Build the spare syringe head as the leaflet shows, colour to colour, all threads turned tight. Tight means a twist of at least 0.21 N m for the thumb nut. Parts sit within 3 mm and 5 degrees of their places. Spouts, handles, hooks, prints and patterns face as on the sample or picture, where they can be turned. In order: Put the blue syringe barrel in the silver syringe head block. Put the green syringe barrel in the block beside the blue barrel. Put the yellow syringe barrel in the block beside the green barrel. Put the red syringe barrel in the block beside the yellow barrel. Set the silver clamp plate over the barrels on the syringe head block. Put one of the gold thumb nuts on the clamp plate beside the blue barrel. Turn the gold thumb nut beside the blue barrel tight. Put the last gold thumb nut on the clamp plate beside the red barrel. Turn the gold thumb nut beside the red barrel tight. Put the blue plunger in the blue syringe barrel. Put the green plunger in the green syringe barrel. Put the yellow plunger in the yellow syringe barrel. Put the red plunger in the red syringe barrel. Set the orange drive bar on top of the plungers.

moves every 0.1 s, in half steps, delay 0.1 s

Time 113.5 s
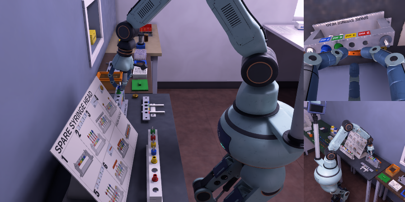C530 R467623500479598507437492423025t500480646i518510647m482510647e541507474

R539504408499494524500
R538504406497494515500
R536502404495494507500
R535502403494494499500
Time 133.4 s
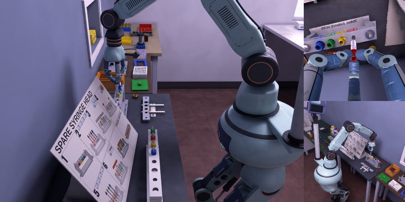C530 R463614497499600498435498424007t500488646i510505647m490505646e536510474

R499534498
R498540501
R500544500
R500544500
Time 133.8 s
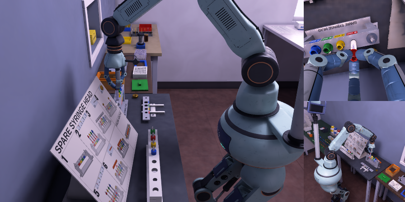C530 R463622497499600498435498424007t500488646i510505647m490505646e534513475

R500544500
R500536500
R500526500
R500518500
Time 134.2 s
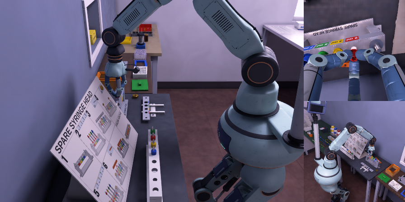C530 R463631497499600498435498424007t500488646i510505647m490505646e530517476

R500512500
hold
R500502500
hold
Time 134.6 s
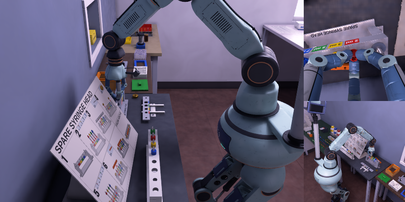C530 R463634497499600498435498424007t500488646i510505647m490505646e529518477

hold
Rt500506497i492494495m507495496
Rt500502499i497498499m502498499
Rt500499500i501501500m499501500
Rt500497500i503502500m497502500
Rt500496500i504502500m497502500
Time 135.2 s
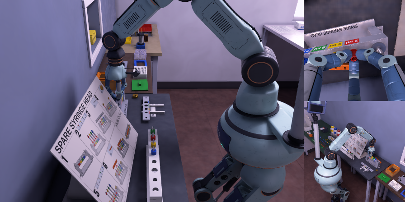C530 R463634497499600498435498424009t500487646i510506647m490505647e529518477

hold
Rt500499500i503502500m497502500
hold
Rt500500501
